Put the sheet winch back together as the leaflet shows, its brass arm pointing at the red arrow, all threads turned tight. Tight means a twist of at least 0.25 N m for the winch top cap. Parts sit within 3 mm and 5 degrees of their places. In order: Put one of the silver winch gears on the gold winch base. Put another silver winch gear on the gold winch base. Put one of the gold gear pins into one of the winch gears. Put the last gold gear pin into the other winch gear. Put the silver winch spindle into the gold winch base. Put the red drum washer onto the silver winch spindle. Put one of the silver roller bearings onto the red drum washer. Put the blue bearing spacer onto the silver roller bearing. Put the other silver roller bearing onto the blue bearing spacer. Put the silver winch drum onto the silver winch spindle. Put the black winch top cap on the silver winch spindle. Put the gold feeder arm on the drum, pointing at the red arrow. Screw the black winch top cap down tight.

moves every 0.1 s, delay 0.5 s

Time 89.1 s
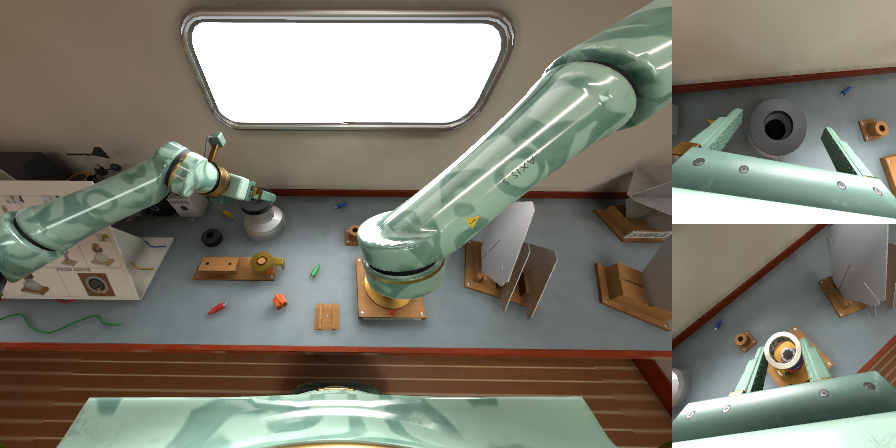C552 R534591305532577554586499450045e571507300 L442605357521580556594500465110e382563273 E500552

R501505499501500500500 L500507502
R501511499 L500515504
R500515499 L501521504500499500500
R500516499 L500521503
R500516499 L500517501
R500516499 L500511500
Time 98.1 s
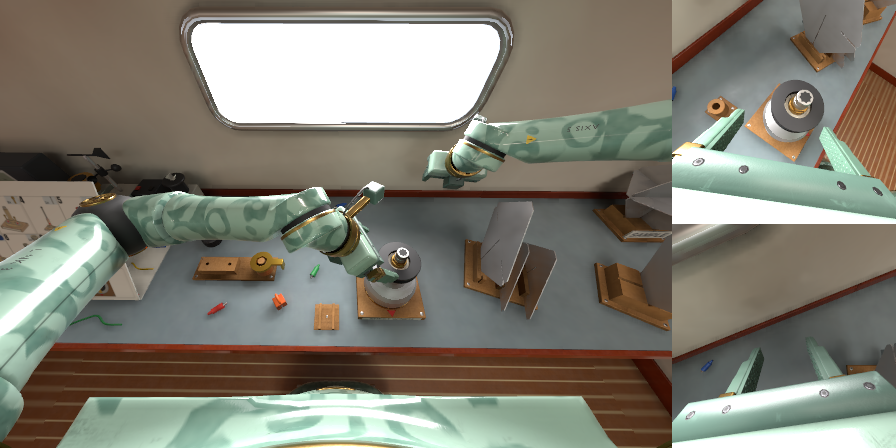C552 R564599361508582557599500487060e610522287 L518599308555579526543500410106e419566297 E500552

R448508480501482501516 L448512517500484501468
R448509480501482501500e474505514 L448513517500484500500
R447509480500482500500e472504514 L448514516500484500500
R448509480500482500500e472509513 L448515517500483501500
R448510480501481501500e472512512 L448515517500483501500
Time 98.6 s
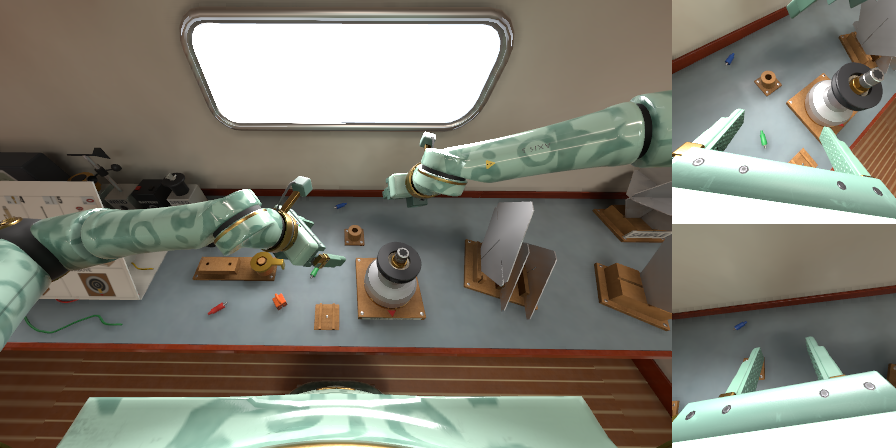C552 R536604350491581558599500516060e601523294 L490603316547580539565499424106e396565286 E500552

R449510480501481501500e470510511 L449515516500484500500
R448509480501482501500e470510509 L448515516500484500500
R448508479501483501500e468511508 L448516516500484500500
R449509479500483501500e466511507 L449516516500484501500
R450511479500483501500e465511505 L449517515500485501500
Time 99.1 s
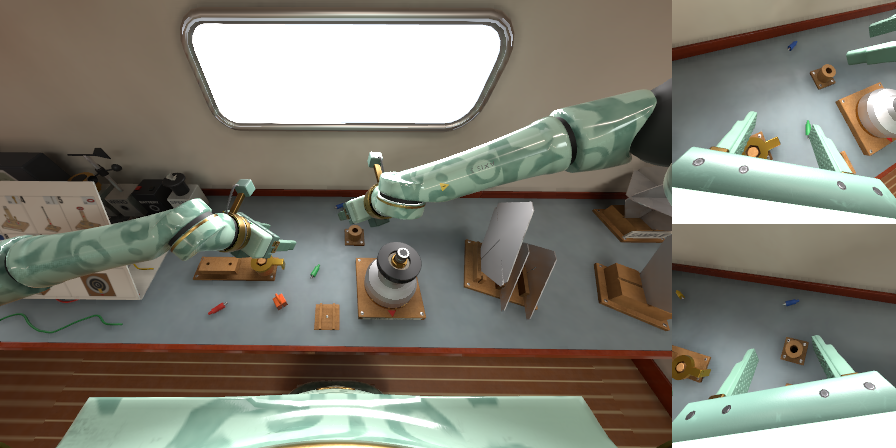C552 R506609338470580552586500551076e585527302 L459611326531580551586500448074e378563267 E500552

R449509480501483501500e463510503 L449516516500485500500
R449509478501484501500e462511501 L449516515500486500500
R451509479500485501500e462511499 L451516514500487500500
R454508481500487501500e464509497 L454514514500488500500
R463507485500490501500e470508496 L462512511500491501500
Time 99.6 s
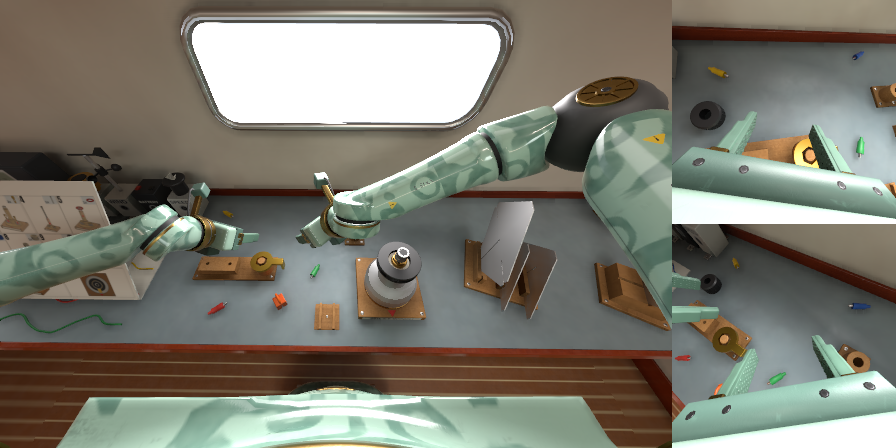C552 R482614329455579541568500573076e570532306 L435619333516580557596500472074e372561258 E500552

R475505489500493501500 L474508507500494501500
R487502494 L487504504
R496501498500499500500 L496502501500499500500
hold
R501499500
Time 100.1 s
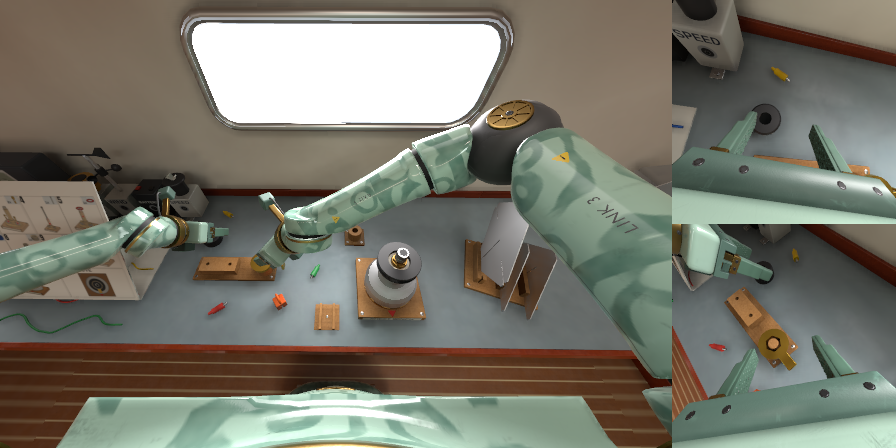C552 R455620317444578528545501589076e547538305 L407628341502580559600500497074e369559252 E500552

hold
hold
hold
hold
R498507501 L501506503
R496516503 L502513505
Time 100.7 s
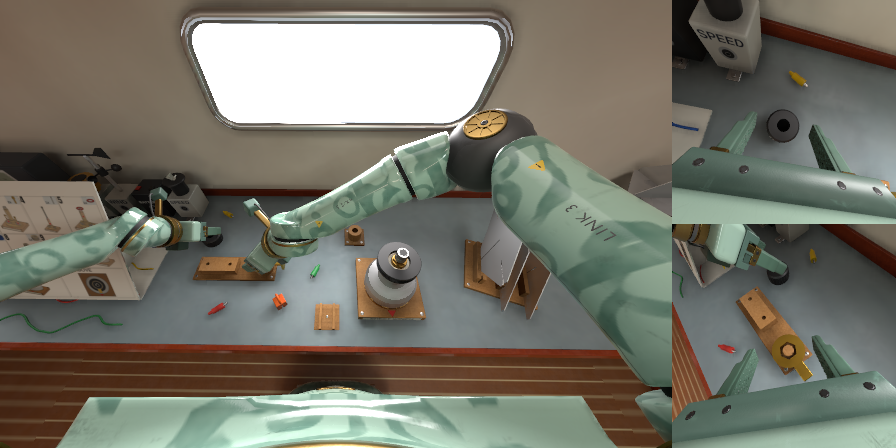C552 R451620316443578526542501591076e544539305 L404629342500580560600500499074e369559252 E500552

R495522503 L502520505500499500500
R497522502 L502520503
R499518501 L501516501
R500512500 L500511500
R500506499 L500505499
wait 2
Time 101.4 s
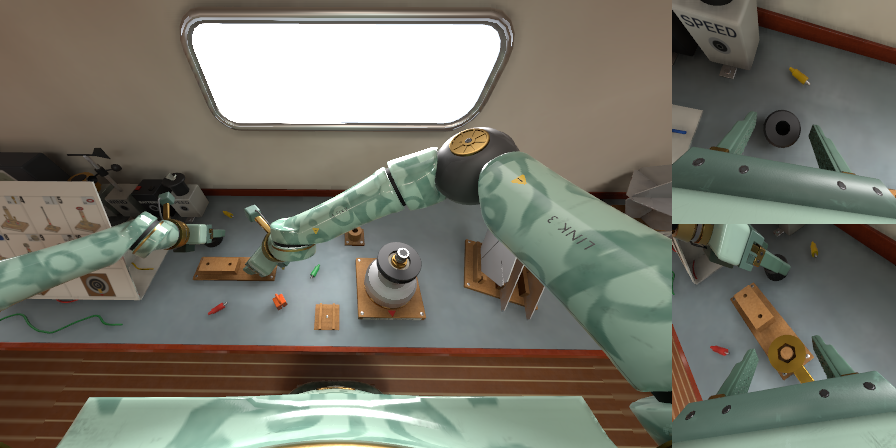C552 R450628317443578526542501591076e542546304 L404637344500580559600500500074e371564254 E500552

R500499500501500500460 L500500500500500500460
R500499500501500500460e498497500 L500500500500500500460
R500500500500500500460 L500500500500500500460
R500500500500500500490 L500500500500500500490
R500500500500500500490 L500500500500500500490
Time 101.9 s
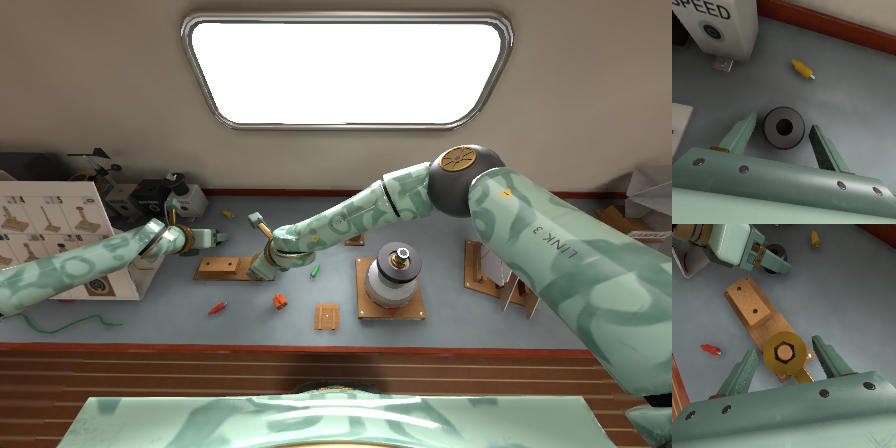C552 R449632317443578526542501591076e542549303 L404640344500580560600500500074e372566254 E500552

R500500500500500500490 L500500500500500500490
hold
hold
hold
hold
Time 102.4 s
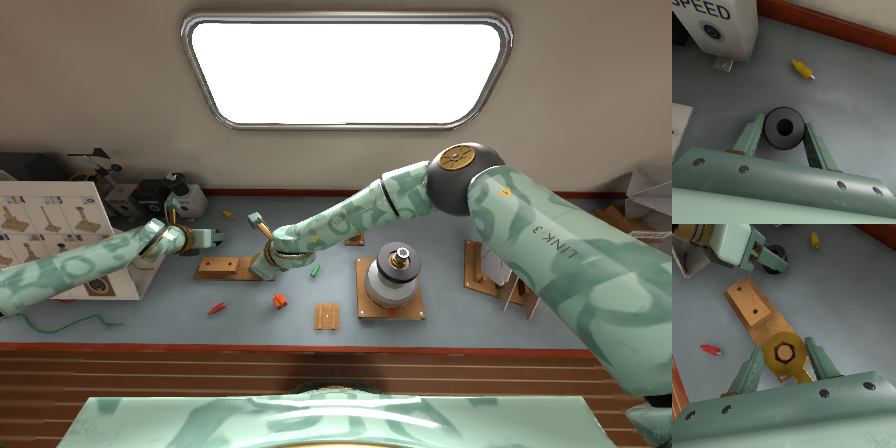C552 R449632317443578526542500591057e541548303 L404640344500580560600500500053e372566254 E500552

hold
R501491500 L502491501
R503481499500502500500 L504480503
R513474498500508500500 L509468510
R525472496500513500500 L516461517
R533473496500517500500e524482505 L521457522
R536476496500518500500e522481504 L523456524
R535479496500519500500e517482502 L522457525
R535481496500519500500e515483501 L523458525
R535481496500520500500e512483500 L522460525
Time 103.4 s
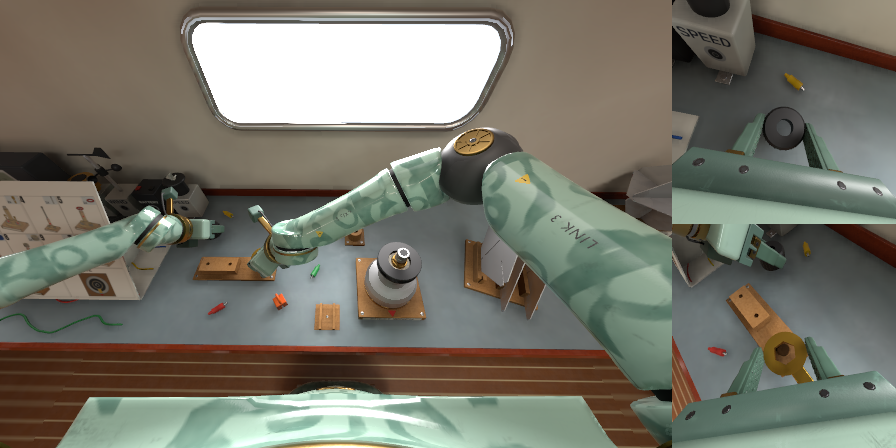C552 R453624317446578530549500587057e544544304 L407630347500580560600500500053e372563255 E500552

R535483495500520500500 L520464522
R534483495500519500500 L515473516
R533483495500519499500 L510483510
R533483495500519499500 L504492504
R533484495500520500500 L501497501
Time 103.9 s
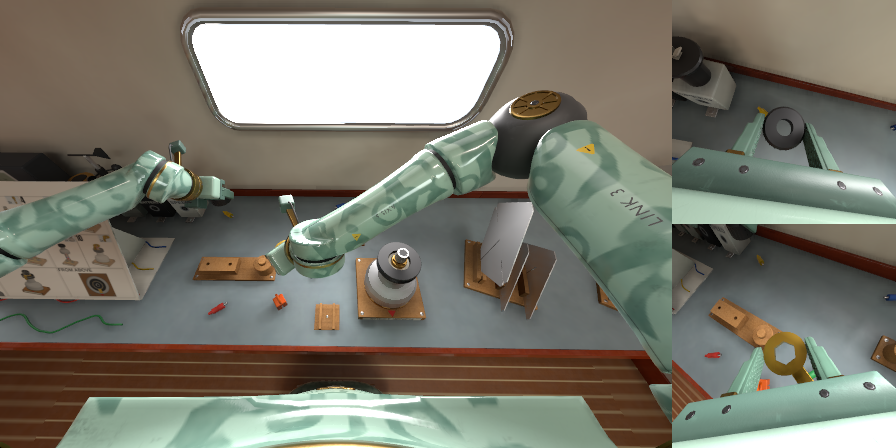C552 R473612315460578548577501564057e556533306 L420607361500581559600500500053e378559270 E500552

R534485494500520500500e505483497
R535485494500520499500e506481497
R535485494500519499500e506481496
R535484494500519500500e504476494 Le500501500
R536485493500520500500e505477493
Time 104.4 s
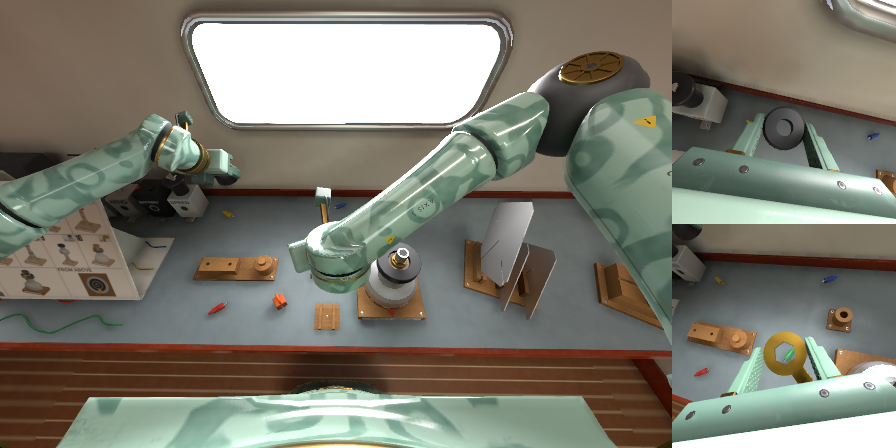C552 R489604313476578558593501537057e561527306 L424599366500581559600499500053e381556276 E500552

R538485493500520499500e511482494
R540487492500520499500e516487495
R541488492500519499500
R541492492500518500500
R539497492500517500500
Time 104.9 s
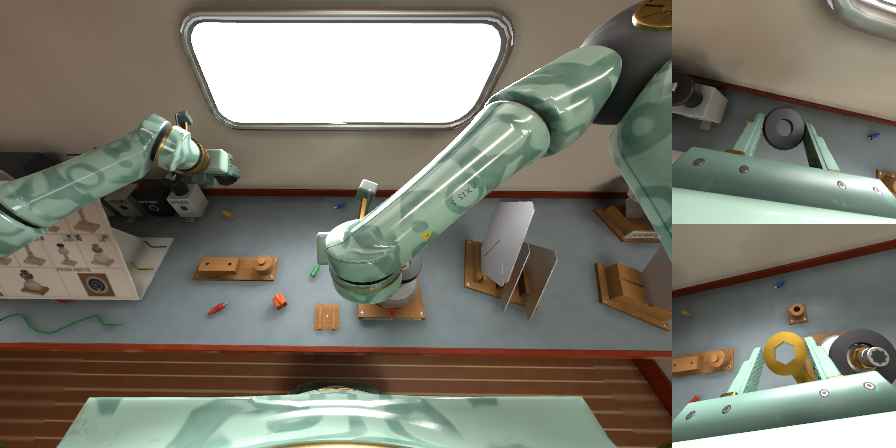C552 R509595310500578563600501500057e565514303 L424599366500581559600499500053e381557276 E500552

R528504494500513499500
R514509497500508499500
R504507499500504500500
R501502499
hold
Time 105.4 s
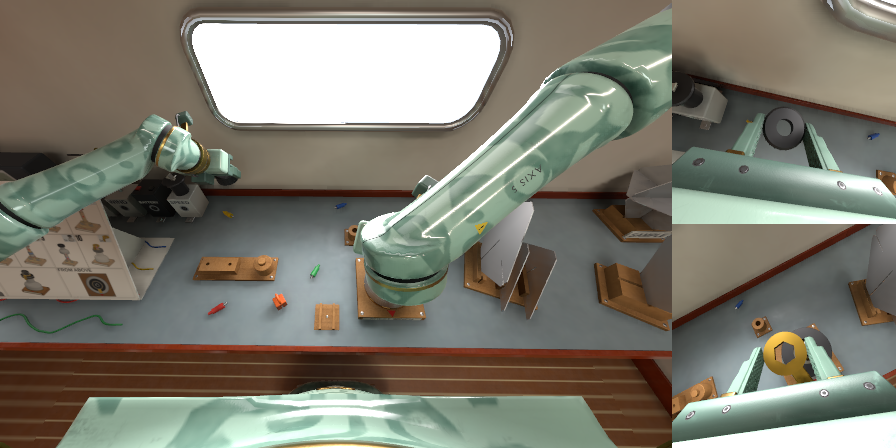C552 R530590307520578559594501467057e575510300 L424599366500581559600499500053e381557276 E500552

hold
hold
R501504499499500499500
R502508499
R502510499
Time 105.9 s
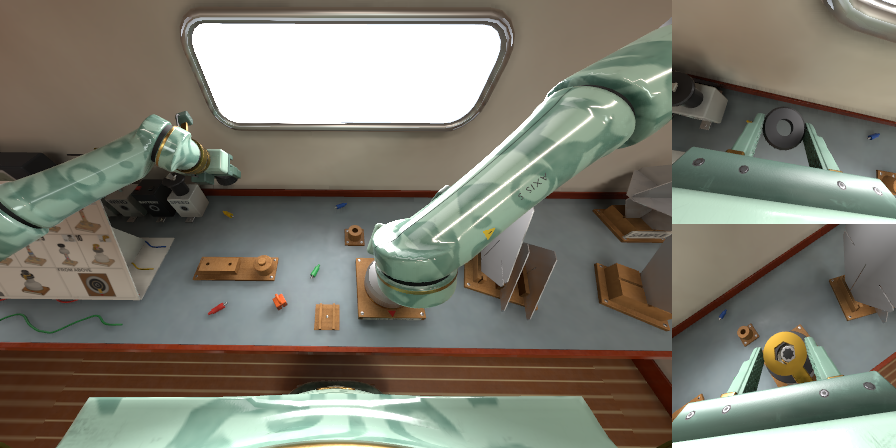C552 R533593306525578557592500460057e576512301 L424599366500581559600499500053e381557276 E500552

R501510499
R500509499
R500506499
R500503499
hold
hold
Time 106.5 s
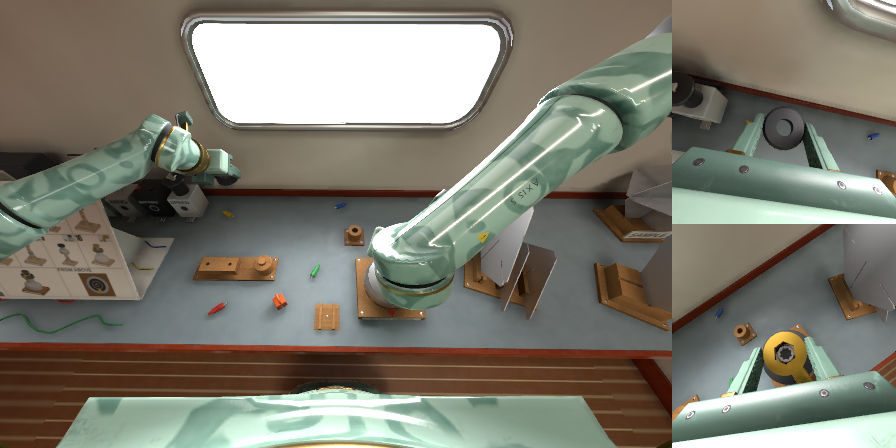C552 R534596306525578557592499460057e575514301 L424599366500581559600499500053e381557276 E500552

hold
R500501500
R499503500
R499505500
R500506500
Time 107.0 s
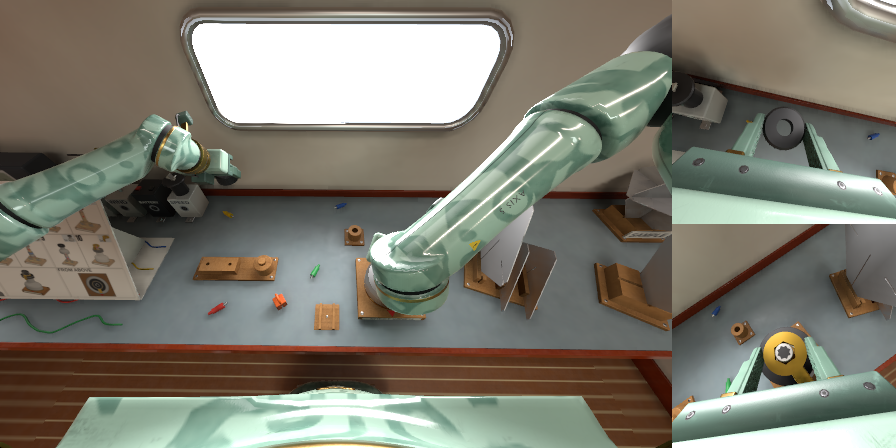C552 R534599306525578557592499460057e574516302 L424599366500581559600499500053e381557276 E500552

R500505500
R500504499
R500502499
R501502500
R500502500
R499503499
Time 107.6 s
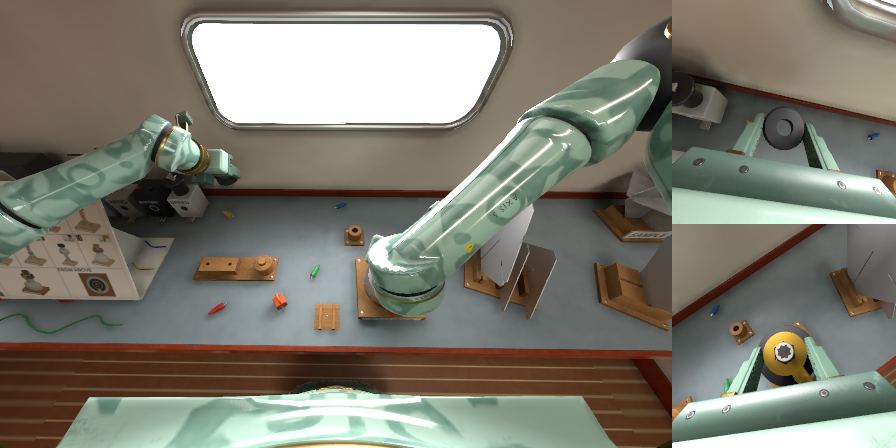C552 R534602306525578557592499460057e574518303 L424599366500581559600499500053e381557276 E500552

hold
R500503498
R501503498
R502504498
R501505499
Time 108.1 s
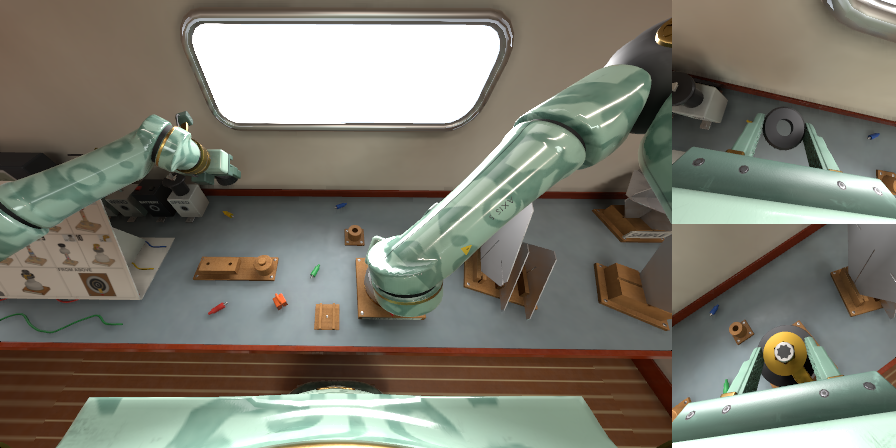C552 R534602306526578557592499460057e573519303 L424599366500580559600499500053e381557276 E500552

R501506499
R500507499
R501508499
hold
hold
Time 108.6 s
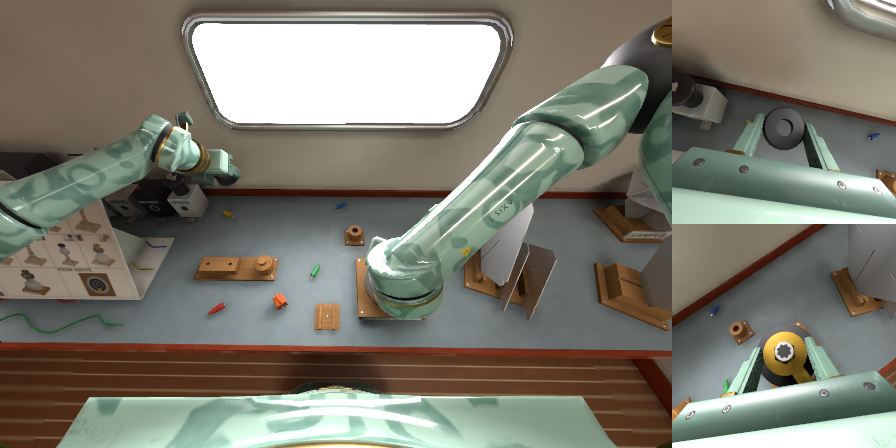C552 R534602306525578558592500460057e573519303 L424599366500581559600499500053e382557276 E500552

hold
R501502499
R500501499
R500501498
R501501498
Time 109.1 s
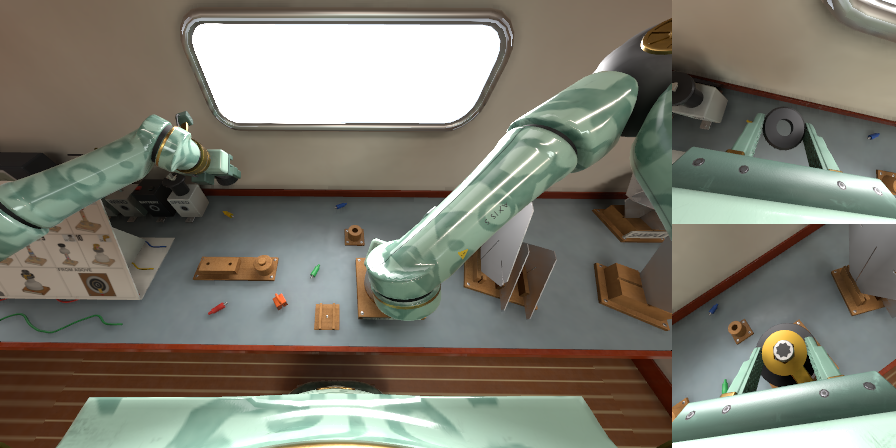C552 R534603306526578557592499460057e572520304 L424599366500580559600499500053e382557276 E500552

hold
R501502500
hold
R499500500
hold
R499500499
R500501499
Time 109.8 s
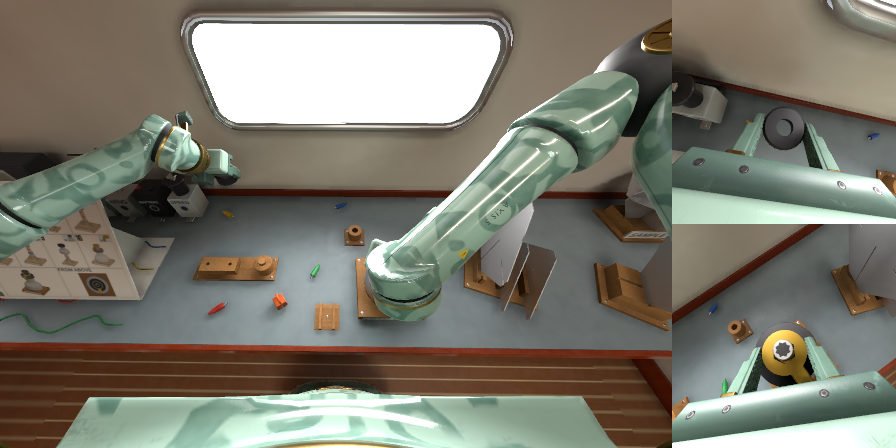C552 R534604305525578557592499460057e573520304 L424599366500581559600499500053e382557276 E500552

R500502499
R500504499
R500506499
hold
hold
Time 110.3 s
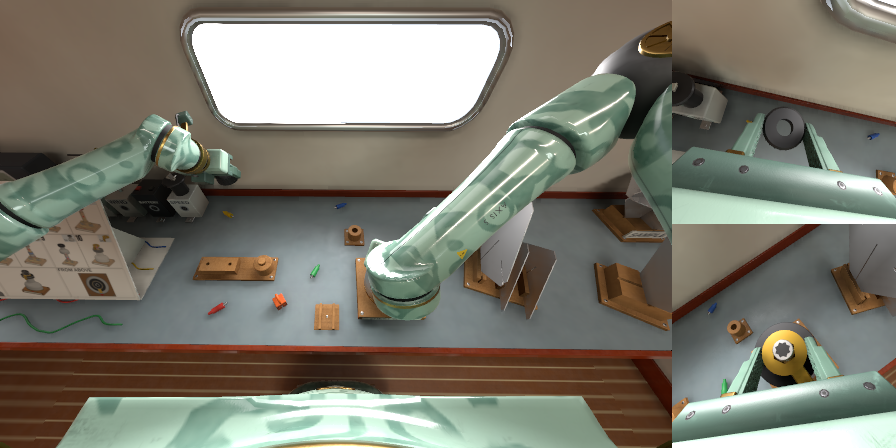C552 R534604306525578557592500460057e572520304 L424599366500580559600499500053e381557276 E500552

hold
hold
R500503499
R500502499498500500511
R500501499
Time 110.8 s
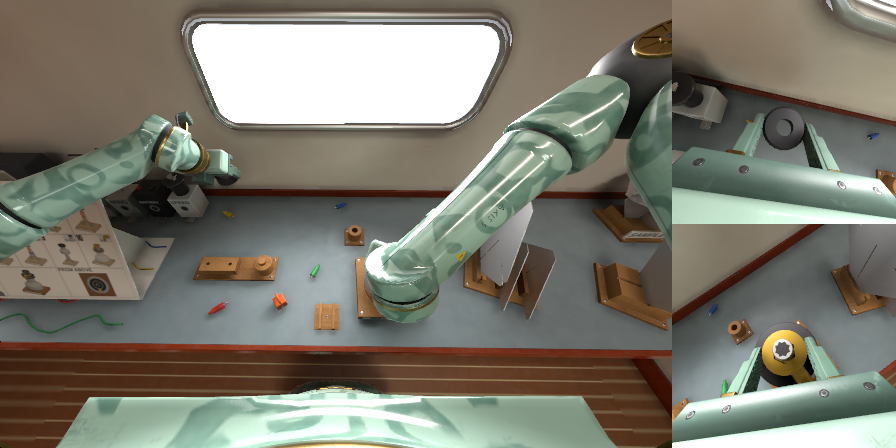C552 R534604306526577558592500460057e571520304 L424599366500580559600499500053e381557276 E500552

hold
hold
hold
R500498500
R500496500
R501496500
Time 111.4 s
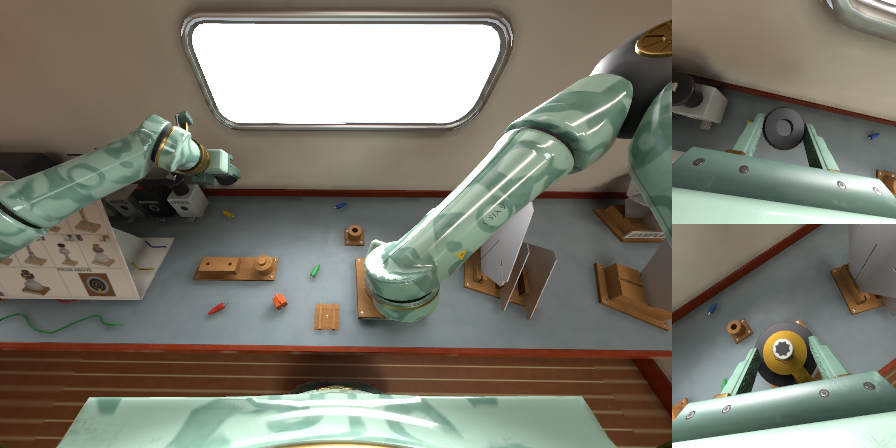C552 R534604306526578557592499460068e572520304 L424599366500581559600499500053e381557276 E500552

R501498499
hold
hold
hold
hold
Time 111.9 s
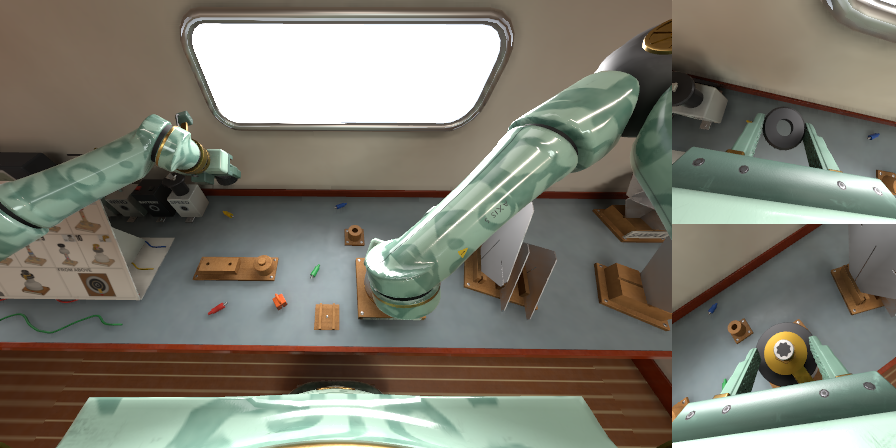C552 R534603306526578557592499460068e573520303 L424599366500581559600499500053e381557276 E500552

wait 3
R500500500500500500504
hold
R499496496 L504497497500501500500
R497489491 L511494493500503500500
R497484490 L523492487500505500500e500494503
R498482493 L535492480500507500500
R506483504500499500500 L544493476500509500500
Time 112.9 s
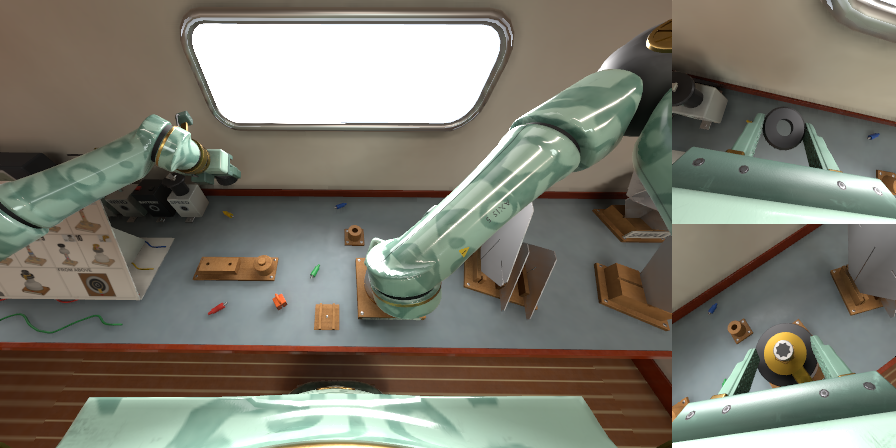C552 R534603306526578557592499460072e573519303 L424599366500581559600499500053e381557276 E500552

R516485519 L548494474500510500500
R524487531499498501500e546485482 L549495473500511500500
R529487538499497501500e552488477 L550496473499512500500
R530487541499497501500 L550497473499512500500
R530488542499497500500 L550497473500512500500
